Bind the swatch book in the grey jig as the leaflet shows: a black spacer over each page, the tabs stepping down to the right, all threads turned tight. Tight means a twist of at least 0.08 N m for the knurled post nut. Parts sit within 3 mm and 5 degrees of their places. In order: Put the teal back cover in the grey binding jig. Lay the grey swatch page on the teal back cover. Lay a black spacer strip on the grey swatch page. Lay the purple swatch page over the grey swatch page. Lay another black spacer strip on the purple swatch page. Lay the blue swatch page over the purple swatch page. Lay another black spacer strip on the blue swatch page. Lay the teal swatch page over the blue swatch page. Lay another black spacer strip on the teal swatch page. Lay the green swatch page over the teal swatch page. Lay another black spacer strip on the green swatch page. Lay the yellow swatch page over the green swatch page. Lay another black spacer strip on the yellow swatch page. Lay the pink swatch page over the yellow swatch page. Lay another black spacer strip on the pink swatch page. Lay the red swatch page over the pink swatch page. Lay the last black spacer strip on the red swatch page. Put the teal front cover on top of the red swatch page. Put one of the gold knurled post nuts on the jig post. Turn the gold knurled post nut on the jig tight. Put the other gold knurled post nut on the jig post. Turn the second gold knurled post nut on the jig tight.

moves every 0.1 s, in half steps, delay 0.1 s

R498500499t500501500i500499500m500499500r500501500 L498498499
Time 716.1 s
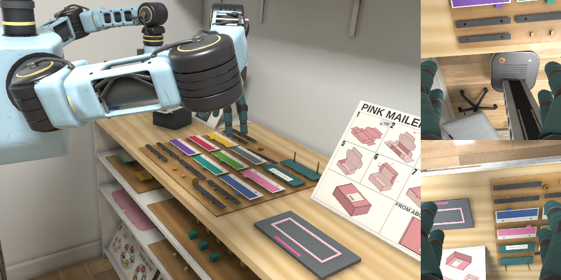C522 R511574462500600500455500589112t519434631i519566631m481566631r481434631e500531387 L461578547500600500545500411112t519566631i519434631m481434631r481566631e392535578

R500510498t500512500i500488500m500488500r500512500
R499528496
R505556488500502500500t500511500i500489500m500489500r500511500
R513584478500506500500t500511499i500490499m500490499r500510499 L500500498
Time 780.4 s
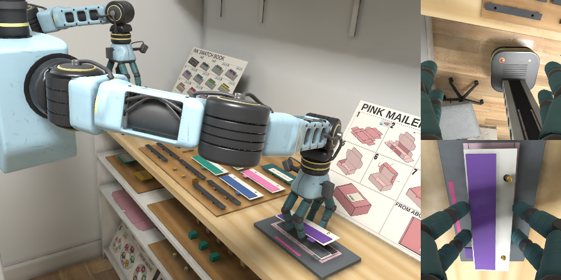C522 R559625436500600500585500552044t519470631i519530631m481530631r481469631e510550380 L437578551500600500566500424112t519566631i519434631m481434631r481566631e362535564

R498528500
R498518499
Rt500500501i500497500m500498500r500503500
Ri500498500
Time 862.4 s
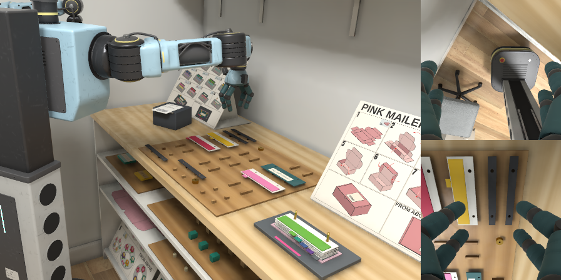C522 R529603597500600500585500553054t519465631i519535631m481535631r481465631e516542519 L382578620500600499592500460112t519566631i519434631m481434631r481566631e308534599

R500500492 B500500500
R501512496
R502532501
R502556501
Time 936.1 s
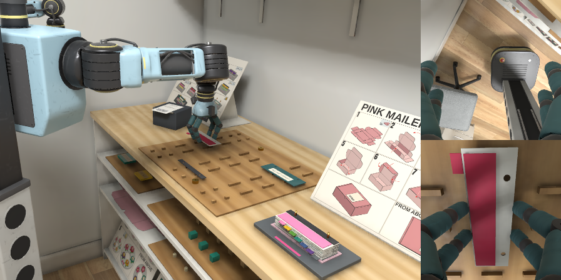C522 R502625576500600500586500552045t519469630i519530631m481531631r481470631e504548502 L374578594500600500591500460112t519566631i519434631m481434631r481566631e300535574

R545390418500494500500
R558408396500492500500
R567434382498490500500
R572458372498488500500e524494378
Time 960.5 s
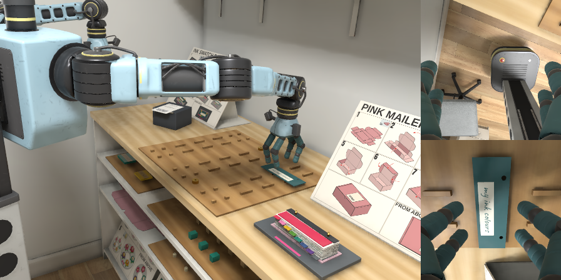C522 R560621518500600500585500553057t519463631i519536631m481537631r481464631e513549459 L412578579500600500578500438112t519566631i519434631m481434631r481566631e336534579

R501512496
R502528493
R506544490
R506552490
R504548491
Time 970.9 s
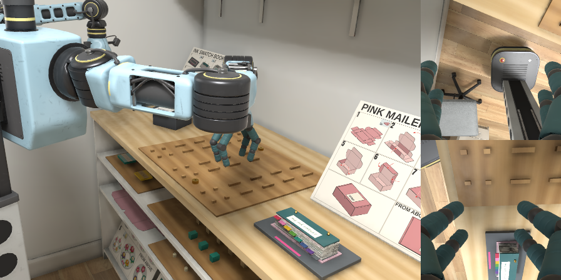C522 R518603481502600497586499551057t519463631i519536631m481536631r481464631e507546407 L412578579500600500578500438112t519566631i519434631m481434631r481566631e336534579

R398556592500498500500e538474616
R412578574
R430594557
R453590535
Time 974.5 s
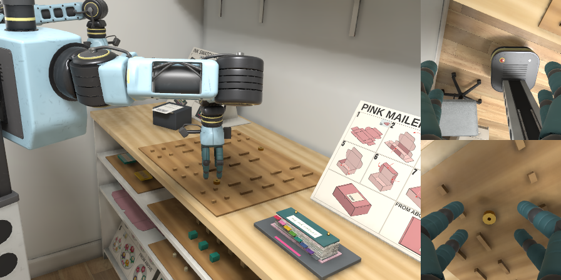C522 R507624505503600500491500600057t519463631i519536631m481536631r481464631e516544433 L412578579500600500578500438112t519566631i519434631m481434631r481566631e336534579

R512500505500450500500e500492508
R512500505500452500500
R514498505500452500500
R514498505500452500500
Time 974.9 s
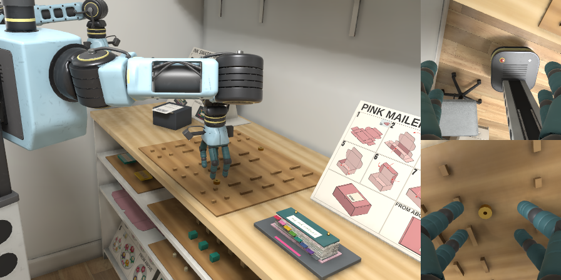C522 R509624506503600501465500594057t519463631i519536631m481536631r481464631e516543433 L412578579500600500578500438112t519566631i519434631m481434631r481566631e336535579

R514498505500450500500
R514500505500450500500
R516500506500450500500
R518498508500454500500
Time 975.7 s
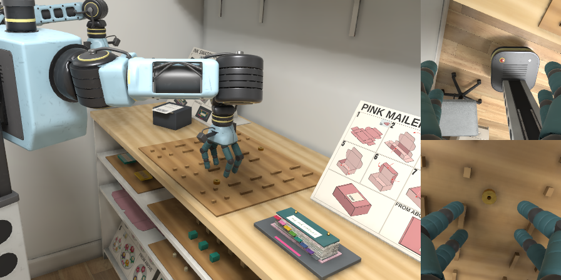C522 R514624508502600502428500570057t519463631i519536631m481536631r481464631e516544434 L412578579500600500578500438112t519566631i519434631m481434631r481566631e336535579

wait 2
R500504498t500512500i500488500m500488500r500512500
R500510498
R500514498t500512500i500488500m500488500r500512500
R500516498t500504499i500494499m500494499r500506499
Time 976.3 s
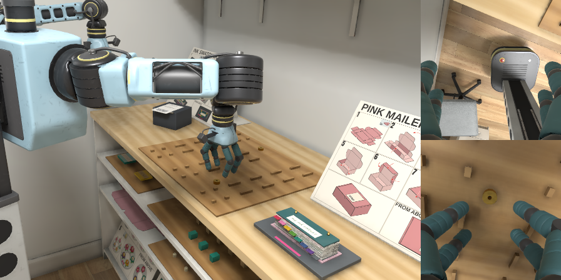C522 R514624507502600502428500570041t519472631i519529631m481529631r481471631e516544434 L412578579500600500578500438112t519566631i519434631m481434631r481566631e336535579

R500516498t500512497i500483495m500483495r500517495
R500516498t500504499i500495499m500495499r500505499
R500516498t500510497i500486496m500486496r500514496
R500516498t500496501i500505502m500506502r500494502
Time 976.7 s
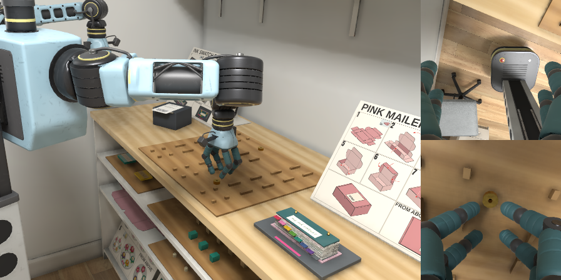C522 R514627507502600502428500570018t519482630i519516629m481516629r481484629e516545434 L412578579500600500578500438112t519566631i519434631m481434631r481566631e336535579

R500518498t500496502m500506502r500494502
R500518498
R498518499t500498501
R498516499
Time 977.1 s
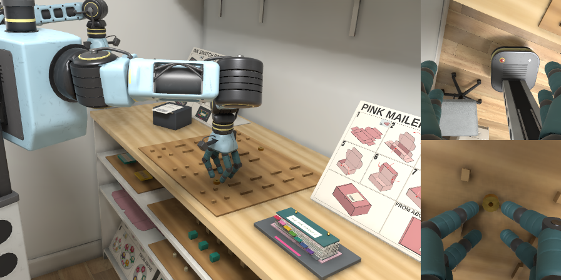C522 R514630507502600502428500570024t519479631i519520630m481520631r481480630e516546435 L412578579500600500578500438112t519566631i519434631m481434631r481566631e336535579

hold
hold
hold
Rt500505500i500496500m500495500r500504500
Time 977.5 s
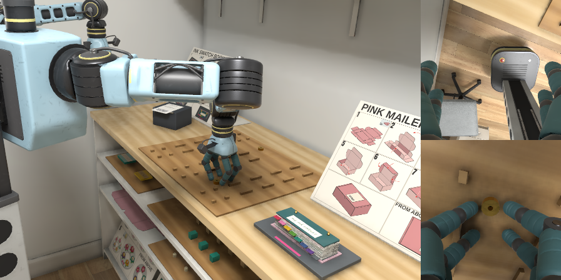C522 R514632507502600502428500570026t519479631i519521631m481521631r481479631e516546436 L412578579500600500578500438112t519566631i519434631m481434631r481566631e336535579

hold
Rt500505500r500504500
Rt500501500i500500501m500499500r500501500
Rt500504499i500496499m500495499r500504499
Ri500495499r500504499
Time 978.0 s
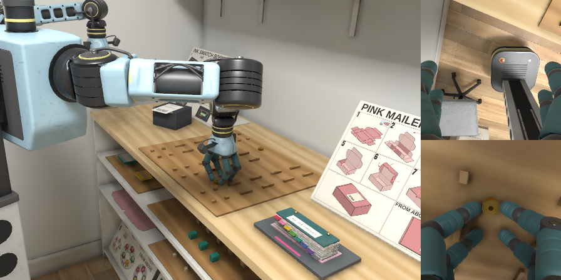C522 R514632507502600502428500570019t519482631i519518631m481517631r481483631e516546436 L412578579500600500578500438112t519566631i519434631m481434631r481566631e336535579

Rr500504499
Rt500503499m500497499r500503499
hold
Ri500496499
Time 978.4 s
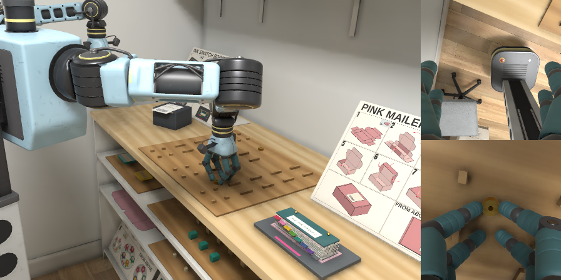C522 R514632507502600502428500570016t519484631i519516631m481512630r481487630e516546436 L412578579500600500578500438112t519566631i519434631m481434631r481566631e336535579

R500498498
R500484498502502500500e500490498
R501462498502504500500e499482494
R506428490502512500500
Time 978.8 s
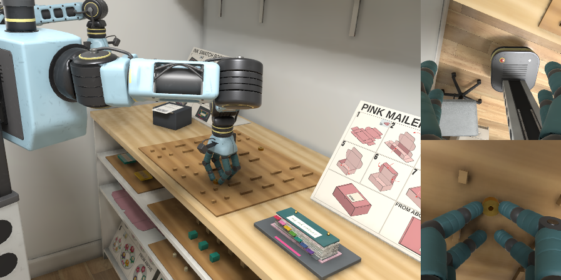C522 R514631507502600503428500570015t519484630i519516631m481511630r481487629e516546436 L412578579500600500578500438112t519566631i519434631m481434631r481566631e336535579

R511402479500522500500
R523390463500534500500
R534390446498542500500
R545406433498546500500
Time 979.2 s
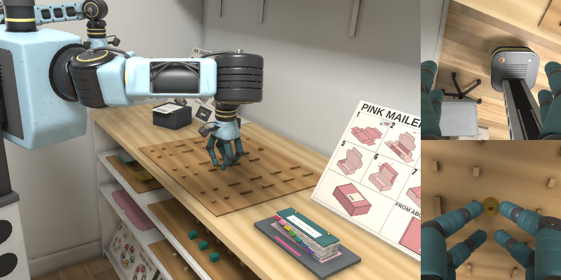C522 R517617504503600503437499578015t519484630i519516631m481511630r481487629e515542430 L412578579500600500578500438112t519566631i519434631m481434631r481566631e336535579

R550422423498548500500
R555444418498550500500
R555460416500550500500
R557476415500550498500
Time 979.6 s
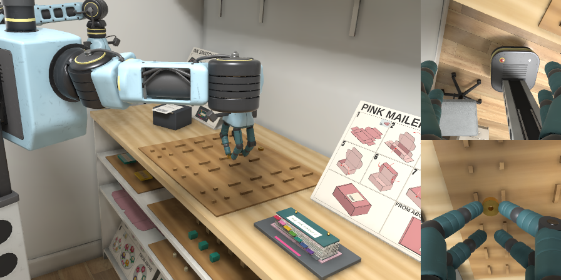C522 R524605493503600502459499591015t519484630i519516631m481511630r481487629e512542418 L412578579500600500578500438112t519566631i519434631m481434631r481566631e336535579

R555486416498550499500
R555492416498550499500
R553496418498550500500
R553498418500550500500
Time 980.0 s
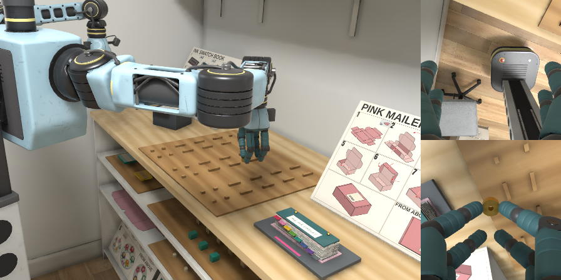C522 R533603480503600501484499599015t519484630i519516631m481511630r481487629e508545408 L412578579500600500578500438112t519566631i519434631m481434631r481566631e336535579

R552500421500550500500
R550500421500550498500
R550500421498550499500
R550498421498548499500
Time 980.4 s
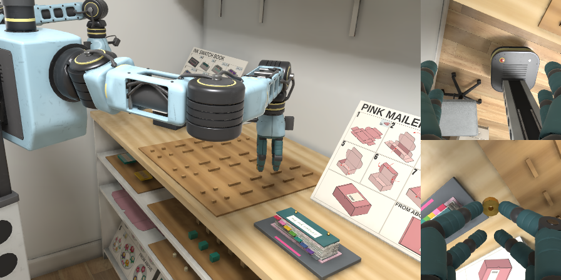C522 R542603468503600501511499599015t519484630i519516631m481511630r481487629e504548401 L412578579500600500578500438112t519566631i519434631m481434631r481566631e336535579

R550498421498548500500
R552498421500550500500
R551498419500550500500
R553498416500550498500e486512487
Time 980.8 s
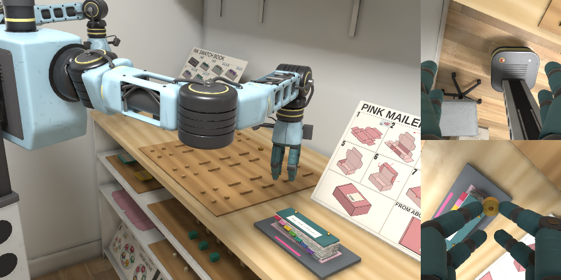C522 R550603456503600499537500593015t519484630i519516631m481511630r481487629e501550397 L412578579500600500578500438112t519566631i519434631m481434631r481566631e336535579

R552500414498550499500e489512488
R556502411498548499500
R557504409500548498500
R562510403500548498500
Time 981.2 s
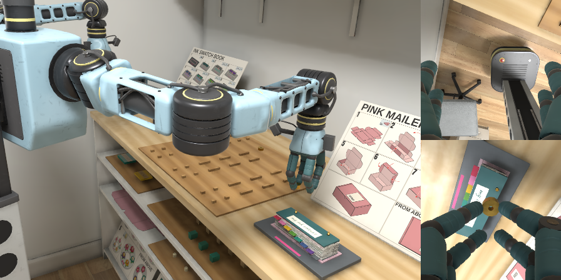C522 R559603443503600498560500580015t519484630i519516631m481511630r481487629e499551394 L412578579500600500578500438112t519566631i519434631m481434631r481566631e336535579

R563520401500550498500
R565536399500548498500
R560552406498544499500
R545562426498532499500
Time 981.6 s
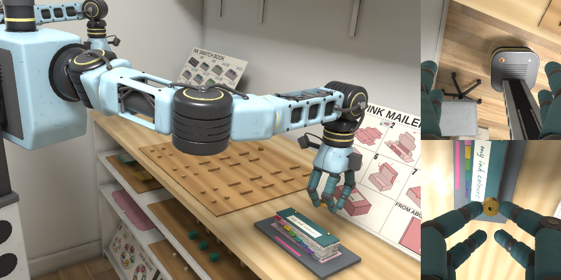C522 R569607427502600498578500562015t519484630i519516631m481511630r481487629e499551394 L412578579500600500578500438112t519566631i519434631m481434631r481566631e336535579

R529562453498522499500
R512552476
R504536491
R499520496
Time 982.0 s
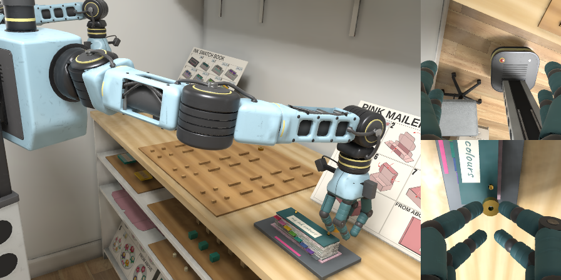C522 R574617420501600497585501552015t519484630i519516631m481511630r481487629e501550397 L412578579500600500578500438112t519566631i519434631m481434631r481566631e336535579

hold
hold
hold
hold
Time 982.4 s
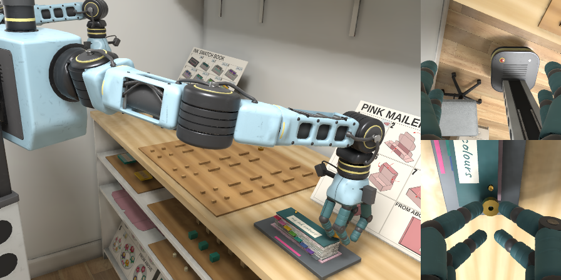C522 R574619420502600497585500552015t519484630i519516631m481511630r481487629e501550397 L412578579500600500578500438112t519566631i519434631m481434631r481566631e336535579

R498498500
hold
R495498503
R492498510
R488498516
R486500518
R488500518
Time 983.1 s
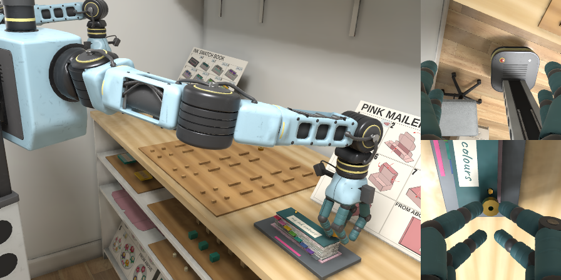C522 R573619421502600497585500552015t519484630i519516631m481511630r481487629e501550397 L412578579500600500578500438112t519566631i519434631m481434631r481566631e336535579

R489500513
R494500508
R495502503
R496502501
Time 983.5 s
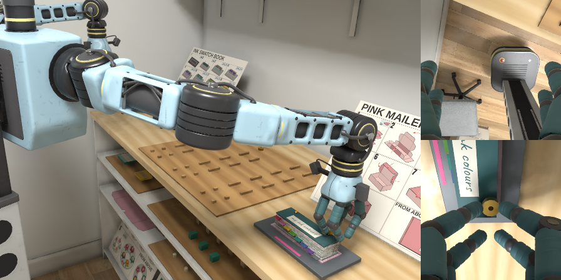C522 R572619423502600497585500552015t519484630i519516631m481511630r481487629e501550397 L412578579500600500578500438112t519566631i519434631m481434631r481566631e336535579

R496504501
hold
R498502500
hold
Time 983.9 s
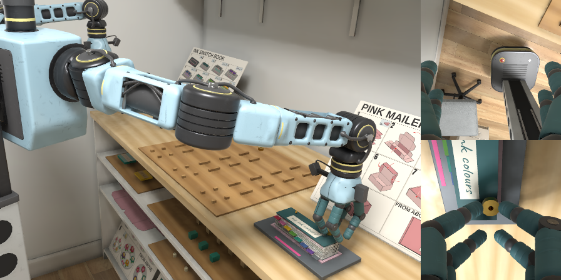C522 R572620423502600497585500552015t519484630i519516631m481511630r481487629e501550397 L412578579500600500578500438112t519566631i519434631m481434631r481566631e336535579

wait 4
R496498501
hold
hold
hold
R489498499495548497500t500505499i500491497m500495499r500505499
R483496498491594496500t500507498i500488495m500492497r500508497
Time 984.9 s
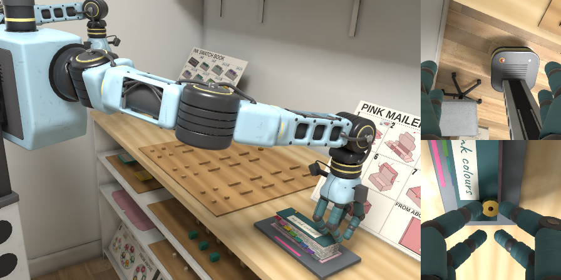C522 R572620423502600497585500552015t519484630i519516631m481511630r481487629e501550397 L412578579500600500578500438112t519566631i519434631m481434631r481566631e336535579

R477498498489634497500i500487495m500492497r500508497
R475498500493650498500t500508498i500487495r500506498e500504502
R474498505496658499500m500496498e499506504
R475498508498660500500
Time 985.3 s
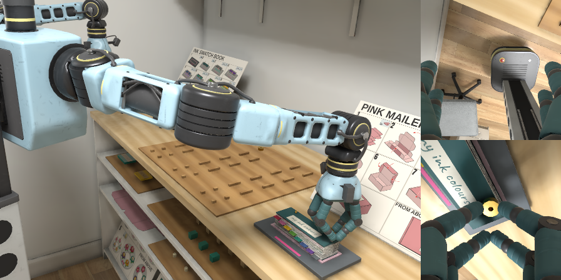C522 R569620423500600492600500498014t518485631i519515630m481506628r481493628e500550396 L412578579500600500578500438112t519566631i519434631m481434631r481566631e336535579

R478498512500660500500r500503499
R481500515500660500500t500506498i500489496m500498499r500502499
R484500519500660500500t500505498i500490497m500499500r500501500
R489500521498660500500i500491497m500501500r500499500
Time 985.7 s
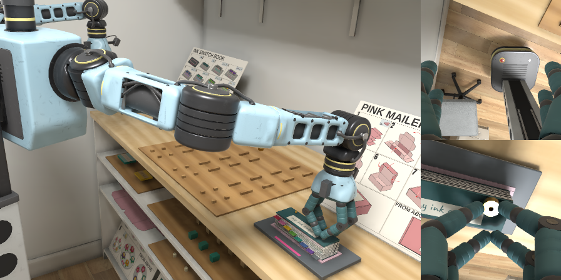C522 R566620425494600495565500424014t518485631i519515630m481506628r481493628e500551397 L412578579500600500578500438112t519566631i519434631m481434631r481566631e336534579

R495500522498660500500t500504498i500491497
R500500523500660500500t500504499i500492497r500499500
R504500522500660500500t500505499i500490497m500499500r500501500
R507500521500652500500t500507498i500487495m500496499r500504499e499506502
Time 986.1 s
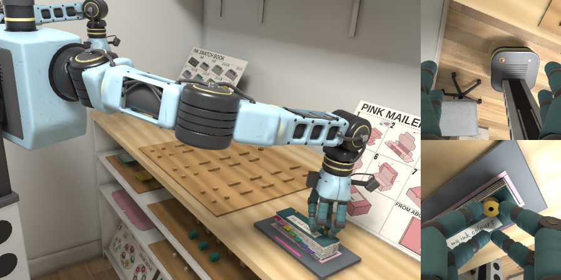C522 R565620428492600501486500401014t518485631i519516631m481507628r481492628e501550397 L412578579500600500578500438112t519566631i519434631m481434631r481566631e336534579

R506500515500614500500
Ri500488496m500497499r500503499
R499500504500530500500t500505498i500490496m500499499r500501499
Ri500491497m500501500r500499500
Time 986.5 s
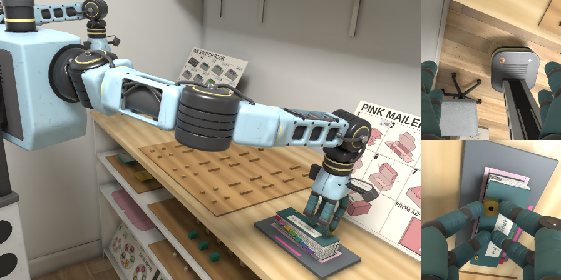C522 R566620431494600506427500431014t518485631i519515631m481506628r481493628e500551397 L412578579500600500578500438112t519566631i519434631m481434631r481566631e336535579

Rt500504499i500492497
Ri499491497
Rt500506498i499489496m500498499r500502499
R498498500500500500500m500497499
Ri499489496
Ri499489496
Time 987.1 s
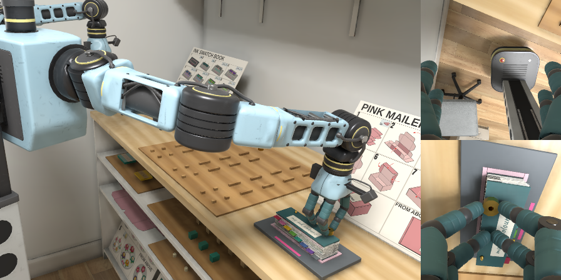C522 R566620431495600506424500435014t518485631i519515631m481506628r481492628e500551397 L412578579500600500578500438112t519566631i519434631m481434631r481566631e336535579

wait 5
Ri499490496
Rt500503500i500495499m500499500r500501500
Rt500499500i500501500m500501500r500499500
Rt500498500i500502500m500502500r500497500
Rt500495500i500504500m500505500r500495500
Rt500494500i500506500m500510501r500492501
R498498499m500511502r500491502
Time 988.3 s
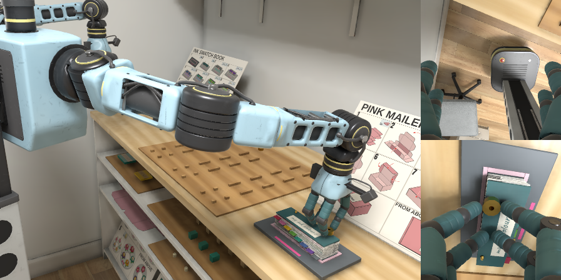C522 R566620431494600506424500435021t518482631i519519631m481509628r481489628e501551397 L412578579500600500578500438112t519566631i519434631m481434631r481566631e336535579

Rt500498500i500502500m500509502r500492502
Rm500506502r500494502
R495498495500470500500m500504501
R490498492500424500500
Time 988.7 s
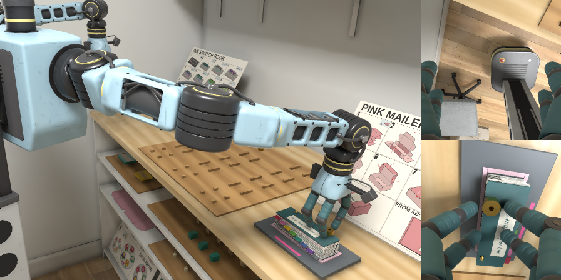C522 R566620431494600506424500435027t518479631i519522631m481519630r481480630e500551397 L412578579500600500578500438112t519566631i519434631m481434631r481566631e336535579

R488498487502384500500
R487498483502358500500r500499500
R490498478500348500500
R496498476500344500500
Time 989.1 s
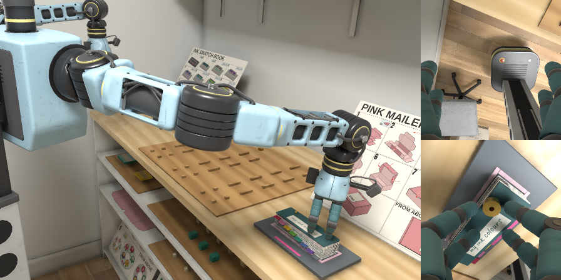C522 R565620429492600502472500404027t518479631i519522631m481521631r481479631e500551397 L412578579500600500578500438112t519566631i519434631m481434631r481566631e336535579

R500498477500344500500
R507498480500344502500
R510498481500342500500
R514498484500342500500e499506502
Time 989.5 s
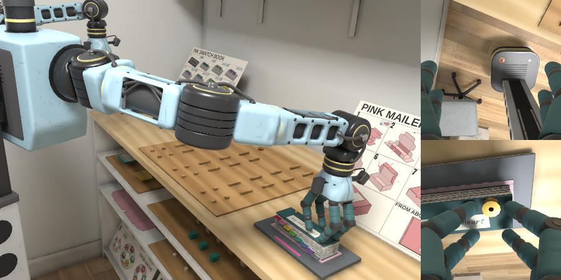C522 R565620425493600495552500415027t518479631i519522631m481521631r481479631e501550397 L412578579500600500578500438112t519566631i519434631m481434631r481566631e336535579

R515498486500342500500
R518498491500342500500
R519498495500342500500
R521498501500342500500
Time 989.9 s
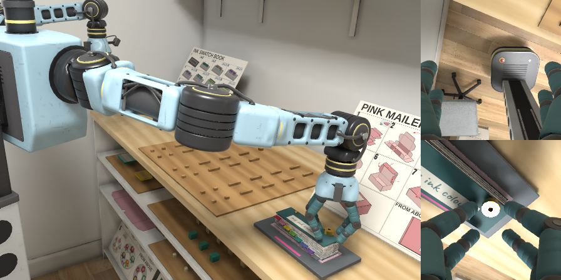C522 R568620423499600492598500482027t518479631i519522631m481521631r481479631e500551397 L412578579500600500578500438112t519566631i519434631m481434631r481566631e336535579

R520498505500342500500
R517498510500342500500
R514498515500344500500
R511498518500344500500
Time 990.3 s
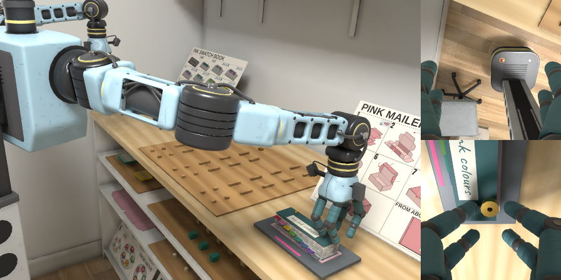C522 R572620424505600493579500561027t518479631i519522631m481521631r481479631e500551397 L412578579500600500578500438112t519566631i519434631m481434631r481566631e336535579

R509498518502342500500
R504498522502342500500
R499500521502342500500e500506500 Le502500501
R495500522500342500500
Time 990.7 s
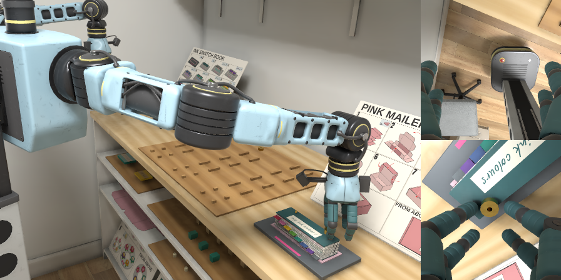C522 R574620427508600500508500600027t518479631i519522631m481521631r481479631e500550397 L412578579500600500578500438112t519566631i519434631m481434631r481566631e336535579

R491500521500342500500
R487500520500342500500
R482500517502342500500
R478498512502342500500
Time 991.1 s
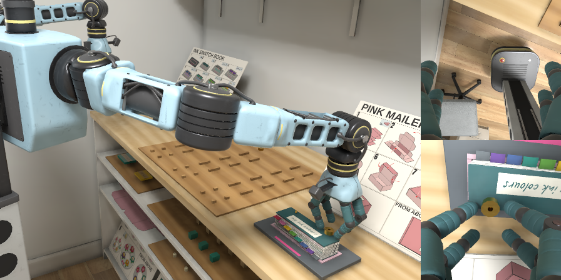C522 R572621431505600505431500573027t518479631i519522631m481521631r481479631e501551397 L412578579500600500578500438112t519566631i519434631m481434631r481566631e336535579

R475498508502342500500
R474500503502344500500
R480500501502372500500
R485500500502416500500
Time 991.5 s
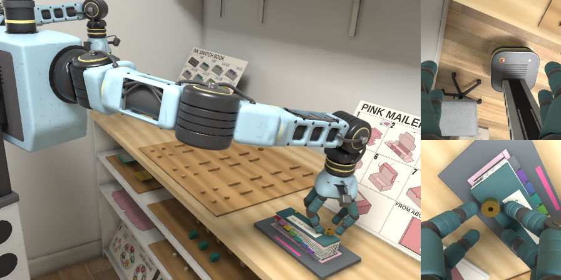C522 R569621432499600508400500498027t518479631i519522631m481521631r481479631e501551397 L412578579500600500578500438112t519566631i519434631m481434631r481566631e336535579

hold
hold
hold
R498498499
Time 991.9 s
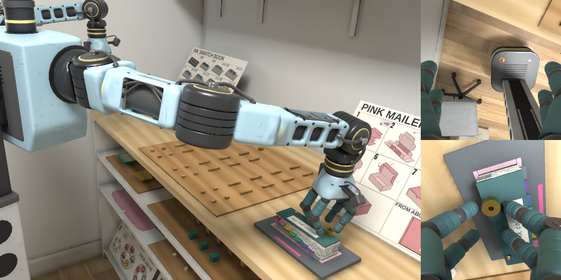C522 R568621432497600508404500472027t518479631i519522631m481521631r481479631e501550397 L412578579500600500578500438112t519566631i519434631m481434631r481566631e336535579

hold
Rt500501500i500499500r500501500
Rt500505500i500495500m500496500r500504500
R498500500
Rt500505500r500504500
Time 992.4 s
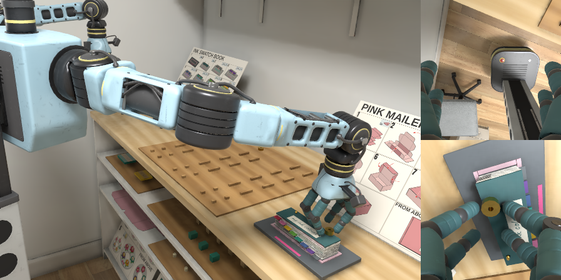C522 R568621432497600508404500472022t518481631i519520631m481520631r481480631e501550397 L412578579500600500578500438112t519566631i519434631m481434631r481566631e336535579

Rt500504500i500495500m500496500r500504500
Rt500501500i500498500m500499500r500501500
Rt500504498i500493498m500494498r500506498
R504500499500530500500t500508497i500488496m500489496r500511496
R510498499498574500500t500509497i500487495m500488496r500513496
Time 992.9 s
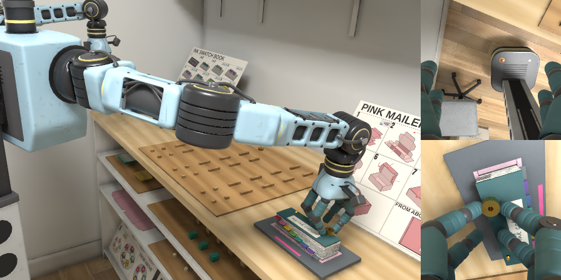C522 R568621432497600508404500472014t518485631i519516631m481516630r481484631e501550397 L412578579500600500578500438112t519566631i519434631m481434631r481566631e336535579

R516498498498616500500r500509497
R518498497498640499500
R519498493500652498500i500490497m500498500r500502500
R518498489500656498500t501502500i500497500m500504502r500496502
